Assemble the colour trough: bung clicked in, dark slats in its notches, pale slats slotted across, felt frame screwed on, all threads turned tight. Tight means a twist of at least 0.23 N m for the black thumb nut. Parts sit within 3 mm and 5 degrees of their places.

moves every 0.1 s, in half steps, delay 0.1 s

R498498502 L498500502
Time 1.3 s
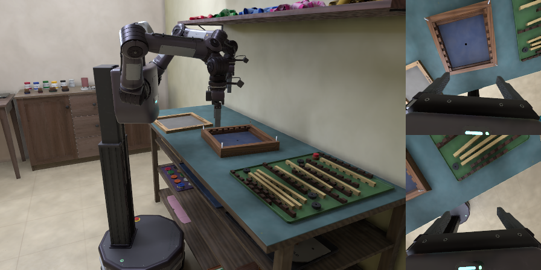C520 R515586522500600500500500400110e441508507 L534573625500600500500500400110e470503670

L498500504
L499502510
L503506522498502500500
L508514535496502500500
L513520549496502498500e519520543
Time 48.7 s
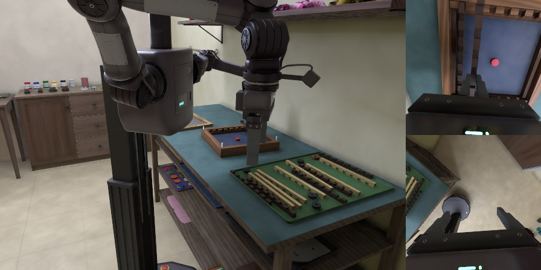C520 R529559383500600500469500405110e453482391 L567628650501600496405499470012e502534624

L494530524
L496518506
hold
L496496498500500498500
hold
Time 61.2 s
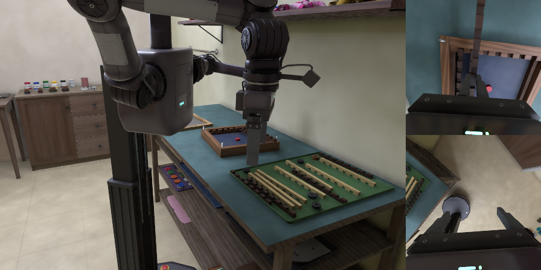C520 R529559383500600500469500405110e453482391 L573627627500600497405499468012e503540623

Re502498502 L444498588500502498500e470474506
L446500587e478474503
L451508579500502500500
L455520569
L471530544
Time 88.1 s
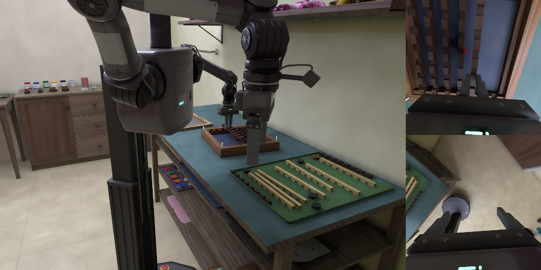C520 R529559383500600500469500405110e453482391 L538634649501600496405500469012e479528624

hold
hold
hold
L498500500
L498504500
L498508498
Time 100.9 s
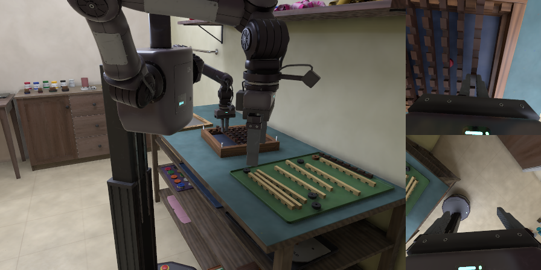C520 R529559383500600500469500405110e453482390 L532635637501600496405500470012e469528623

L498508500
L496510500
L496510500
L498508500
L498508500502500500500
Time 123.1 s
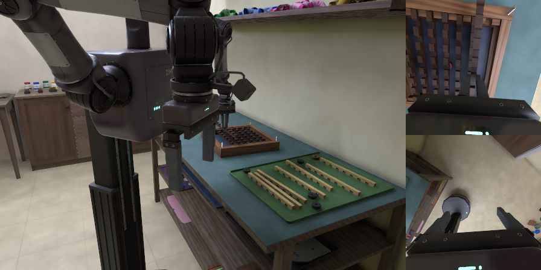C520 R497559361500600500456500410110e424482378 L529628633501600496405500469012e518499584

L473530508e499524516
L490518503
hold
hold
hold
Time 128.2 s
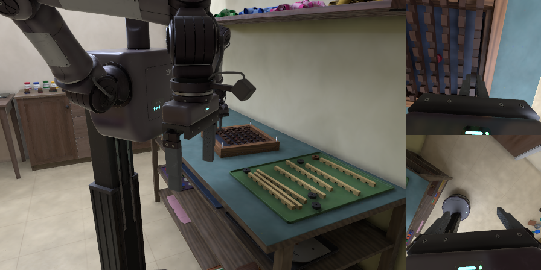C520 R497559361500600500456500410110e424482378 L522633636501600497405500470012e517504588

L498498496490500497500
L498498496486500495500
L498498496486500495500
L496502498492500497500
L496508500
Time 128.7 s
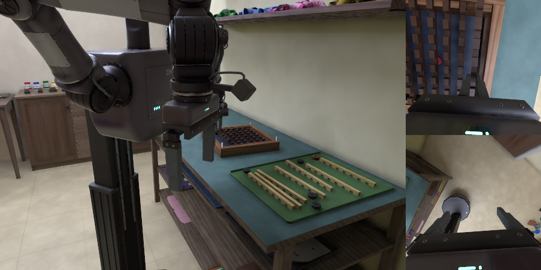C520 R497559361500600500456500410110e424482378 L523633636504599489405500470012e515507591

L498510498
L500508498
L498508500
L496510500
L496510502
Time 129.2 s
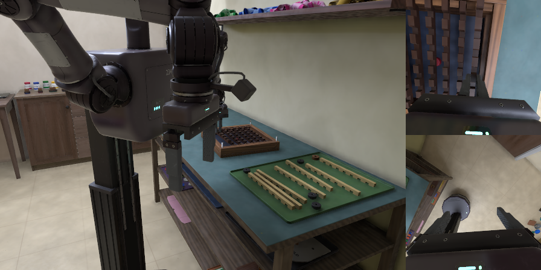C520 R497559361500600500456500410110e424482378 L523636636504599488405500470012e515509592

L496510502
L496510500
L498510498500500500500
L498510498
L498510498502500500500
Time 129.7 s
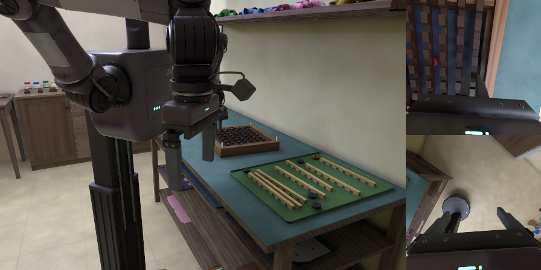C520 R497559361500600500456500410110e424482378 L523639636503599489405500470012e515511593

L498510498504500500500
L498498500500500500500
L498498500500500500500
hold
hold
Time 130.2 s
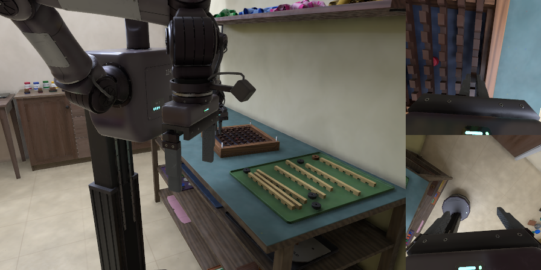C520 R497559360500600500456500410110e424482378 L523639636503599490405500470012e515511592

hold
hold
L496496498502500500500
L498486496
L498474498
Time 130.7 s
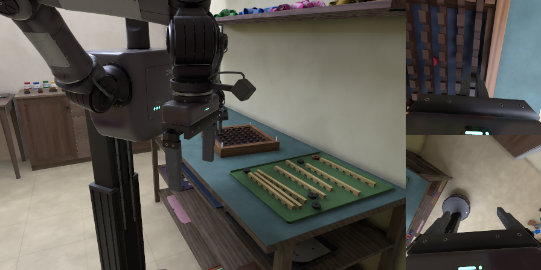C520 R497559361500600500456500410110e424482378 L523639636503600491405500470012e515510592

L498468498
L496472498
L498482500
hold
hold
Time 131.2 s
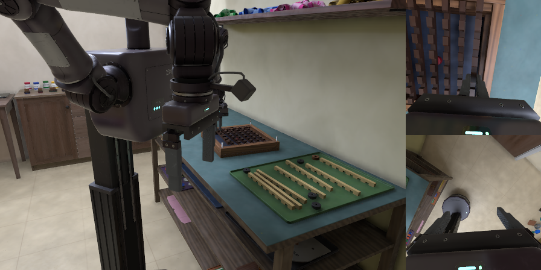C520 R497559361500600500456500410110e424482378 L523633636503600491405500470012e515506590

hold
hold
L498498498494500498500
L498498496486500495500
L496498496484500495500
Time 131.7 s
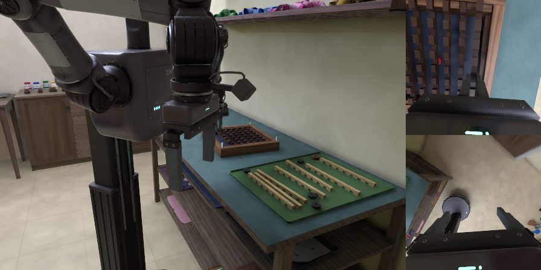C520 R497559361500600500456500410110e424482378 L523633636503599490405500470012e515506590

L496498498484500495500
L498502498490500497500
L498508498
L498510498
L498510498
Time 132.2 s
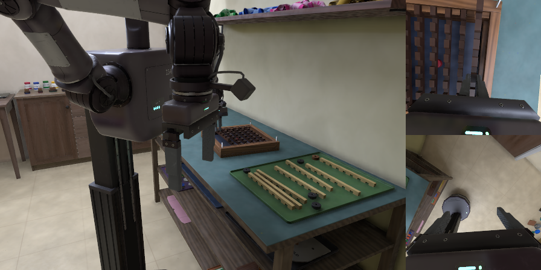C520 R497559361500600500456500410110e424482378 L523634635506598479405500470012e512510594

L498508498
L498508500
L496510502
L496510502
L496508504
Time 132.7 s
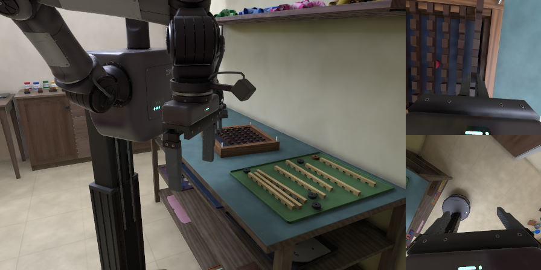C520 R497559361500600500456500410110e424482378 L523637635506598479405500470012e512513595

L496508504502500500500
L496510504504500500500
L496510504504500500500
L496508502504500502500
L496506502504500502500
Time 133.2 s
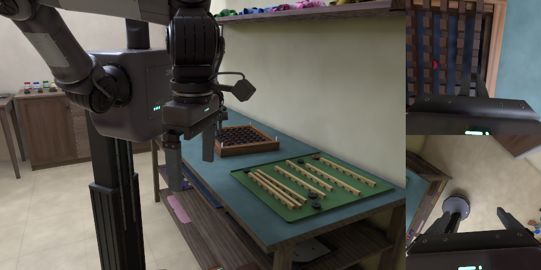C520 R497559360500600500456500410110e424482378 L523640635506598481405500470012e512515595

L496504502
L496502502
hold
hold
L496500504500500500511
hold
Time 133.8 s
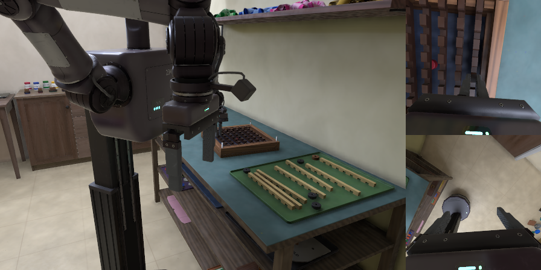C520 R497559361500600500456500410110e424482378 L523642635505598482405500470012e512515595

hold
hold
hold
L496498498
hold
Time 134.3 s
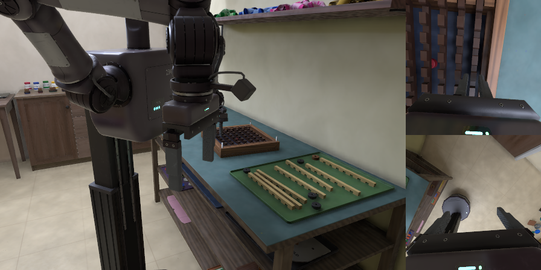C520 R497559361500600500456500410110e424482378 L523642636505598482405500470023e512515595

hold
hold
hold
hold
L498480498
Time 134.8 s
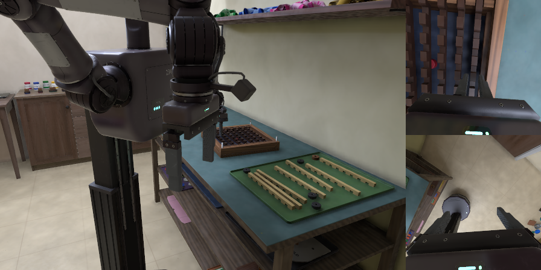C520 R497559361500600500456500410110e424482378 L523642635505598482405500470023e512515595

L498464498
L498470498e490474495
Le478482505
Le469488510
Le467490510
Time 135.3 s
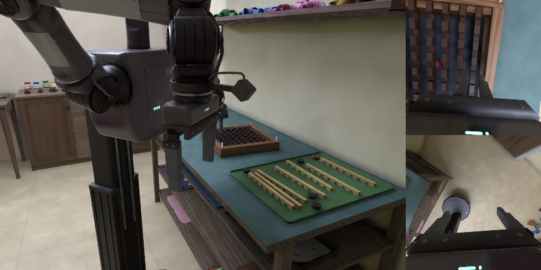C520 R497559360500600500456500410110e424482378 L523636635505598482405500470023e510510595

Le467492510
Le467494510
Le467496510
Le467498510
Le467500510
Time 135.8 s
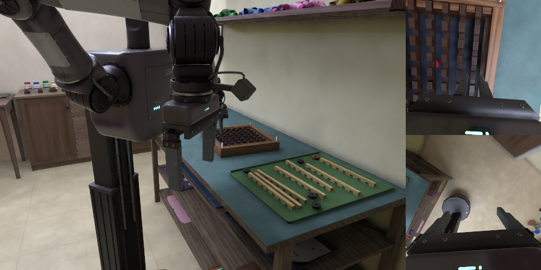C520 R497559361500600500456500410110e424482378 L523637635505598482405500470023e501508598

Le467504510
Le467506510
Le467508510
Le467512510
Le467516510
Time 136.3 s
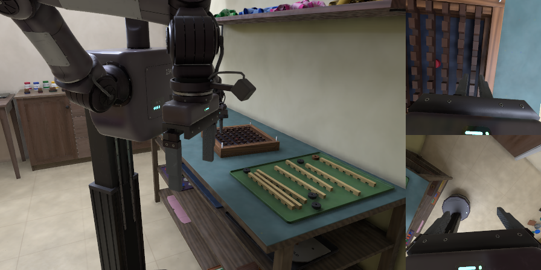C520 R497559361500600500456500410110e424482378 L523637635505598482405500470023e491509601

Le467518510
Le469516508
Le469520508
Le469524508
Le469526508
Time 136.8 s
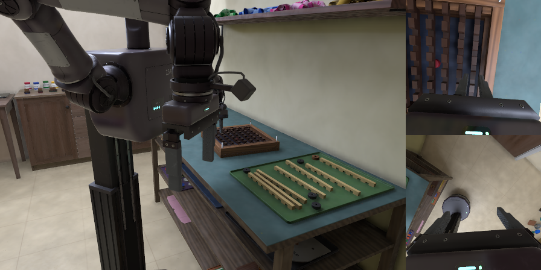C520 R497559361500600500456500410110e424482378 L523637635505598482405500470023e482514603

Le471530508
Le474530506
Le476530504
Le476534504
Le474540504
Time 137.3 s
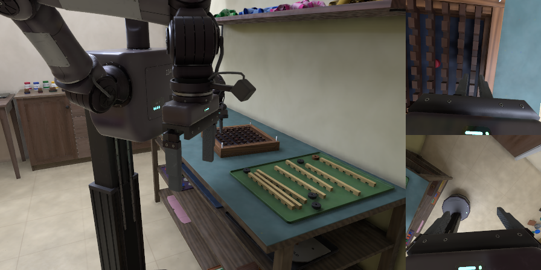C520 R497559361500600500456500410110e424482378 L523637635505598482405500470023e474522605

L498496498500500500495e478536503
L505478478e476516498
L517456451502500500500
L527460428
L532482412502498500500
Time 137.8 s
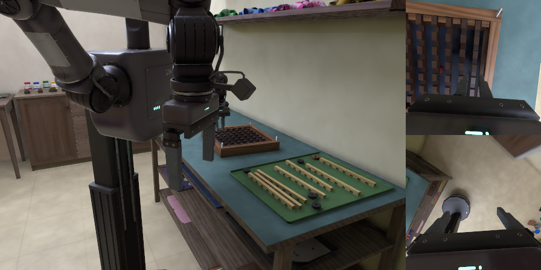C520 R497559361500600500456500410110e424482378 L526631628505598483405500470019e466528605

L538496406504498500500
L538500406504498502500e510514503
L540502406504498502500e520518505
L544500411504498500500e532514506
L552498413504498500500e550512507
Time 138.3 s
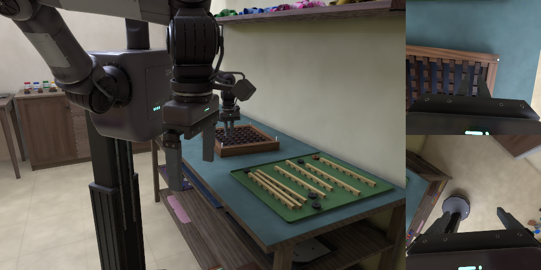C520 R497559361500600500456500410110e424482378 L537630602504599487405500468018e466530605

L558500416504498502500e568520507
L565500420504498502500
L571500427504498500500
L573500435506498502500
L576498439506498502500
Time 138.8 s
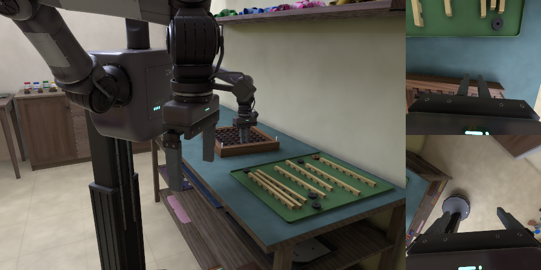C520 R497559361500600500456500410110e424482378 L555631580503600492406500466018e485533606

L582498441504498500500
L584500445504498500500
L588498450504498500500
L587498454506498502500
L589498456506498502500
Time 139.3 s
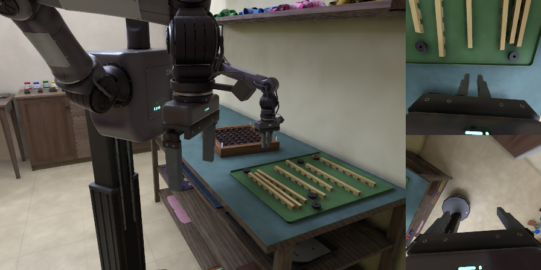C520 R497559361500600500456500410110e423482378 L579631565501600496407500464018e513537599

L589500456506498500500e593506432
L589500456504498500500
L589498456504498500500
L577516461
L564536466
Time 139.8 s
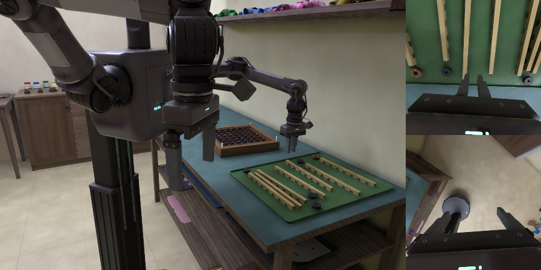C520 R497559361500600500456500410110e423482378 L605632553499600500407499462018e537539579

L537544480
L513538493
L502522502
hold
L496498500
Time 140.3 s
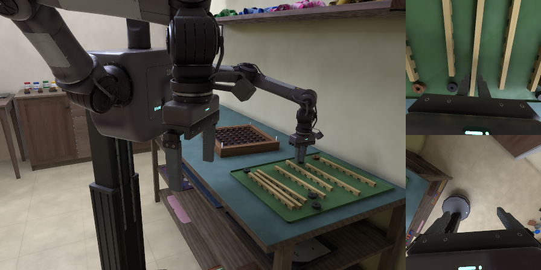C520 R497559361500600500456500410110e423482378 L612641549499600501407499462018e545545565

hold
hold
L496510500
L494524500500500498500
L494526502
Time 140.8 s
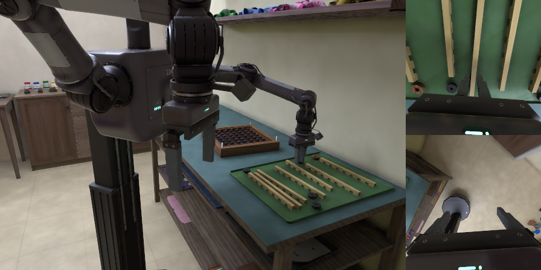C520 R497559360500600500456500410110e423482378 L612643549499600501407500462018e545545565

L496522502
L496520500
L498516500
L498508500
hold
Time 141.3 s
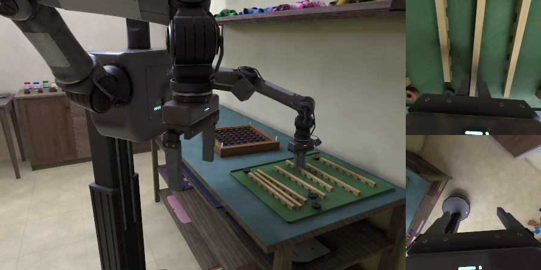C520 R497559361500600500456500410110e423482378 L612649549500600501407500462018e546548564

hold
L496496500498500500482
hold
hold
hold
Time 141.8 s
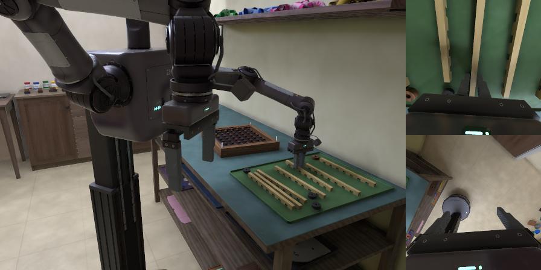C520 R497559361500600500456500410110e423482378 L612649549500600500407500462013e545548564

hold
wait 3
L496478500
L496454500
L496424502
L489404509500498500500e490456527
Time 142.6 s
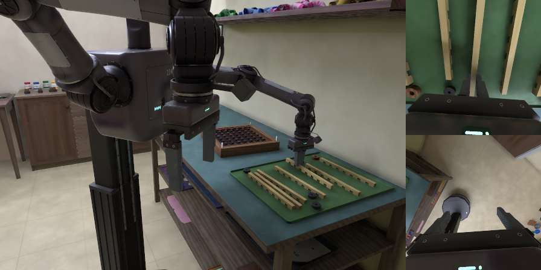C520 R497559361500600500456500410110e423482378 L612646549500600500407500463012e545546566

L465414540500494500500e470458554
L441440572500486500500
L428468593498474500500
L421490603498462500500
L419498603498456500500
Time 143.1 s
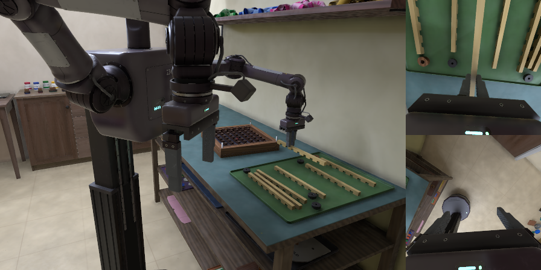C520 R497559360500600500456500410110e423482378 L601626563501600500412501452012e532538584

L421500601500454500500
L423498601500454500500
L421498601500454500500
L419498601500452498500e420496535
L419498601498452498500
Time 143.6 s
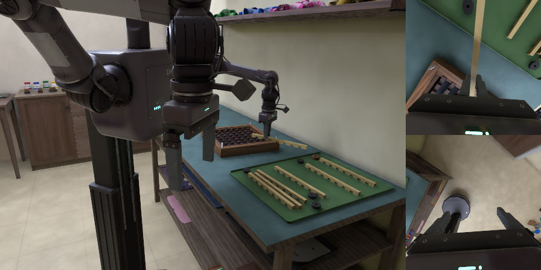C520 R497559361500600500456500410110e423482378 L580626593501600500441500419012e509536600

Re504500500 L419498603498454498500e429482519
L419498603500454500500e437474514
L423496603500454498500
L423498603500454498500
L421498601500454498500
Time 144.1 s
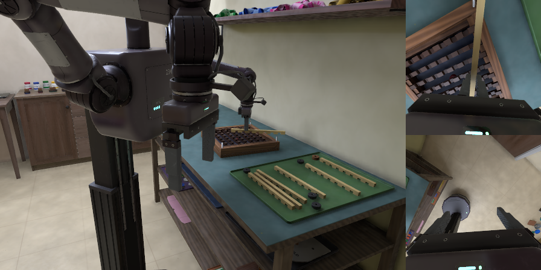C520 R497559361500600500456500410110e424482378 L558626622503600500483500401012e488532606

L421498603502454498500
L419498603502456500500
L421500599500462500500e486508501
L430508590500476498500
L443520574500488498500
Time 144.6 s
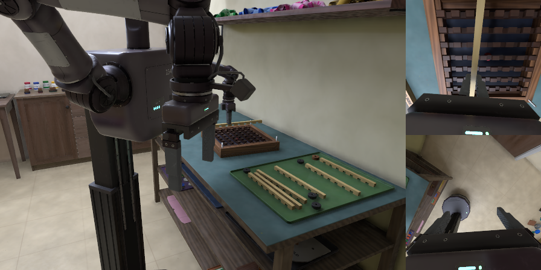C520 R497559361500600500456500410110e424482378 L536626650503600501525500403012e480531606

L465528546502496500500
L485530519
L494518504
L496504500
hold
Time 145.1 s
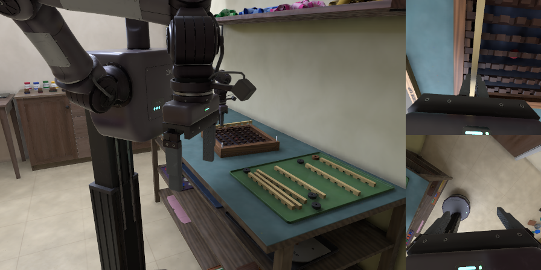C520 R497559361500600500456500410110e424482378 L528633662504600502530500405012e483534606

hold
hold
L498502498
L498508496
L498510494
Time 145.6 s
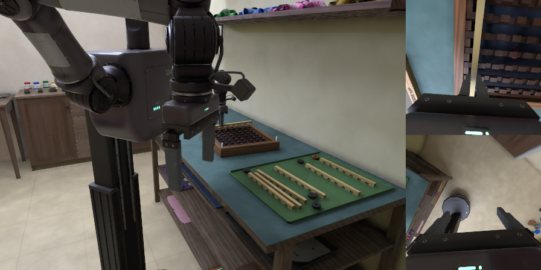C520 R497559361500600500456500410110e424482378 L528634662504600502530501405012e483534606

L498508496
L496508498500498500500
L498508500
L498508500
L496508498
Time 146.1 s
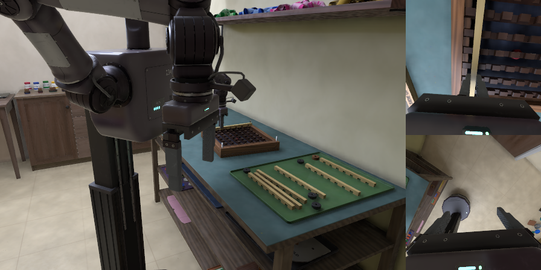C520 R497559361500600500456500410110e424482378 L528637661504600502531500405012e483536606

L496508498
L496510498498500500500
L498510498498500502500
L498504500500500504500
L498500500500500506500
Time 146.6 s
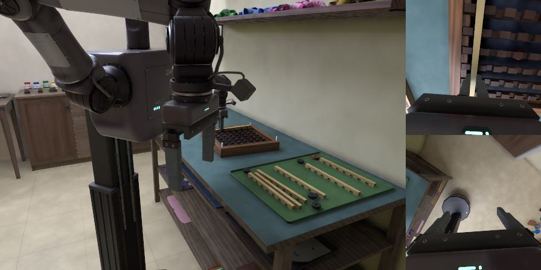C520 R497559361500600500456500410110e424482378 L528640661503600501531500405012e485537606

L498500500
L498500500
hold
hold
hold
L498498498500500500511
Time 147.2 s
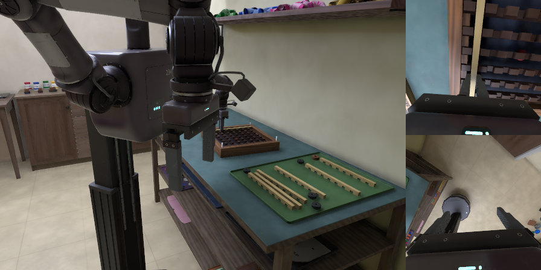C520 R497559361500600500456500410110e424482378 L528641661500600500531500405012e488538606

hold
hold
L496498500
hold
hold
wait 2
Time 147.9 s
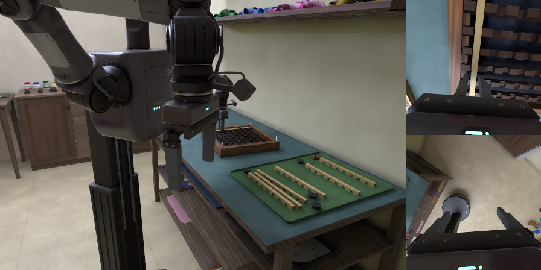C520 R497559361500600500456500410110e424482378 L528641661500600500531500405023e488538606

L498480496
L501460490500500500495
L506450466500502500500
L516450439500506500500
L523468419500514498500
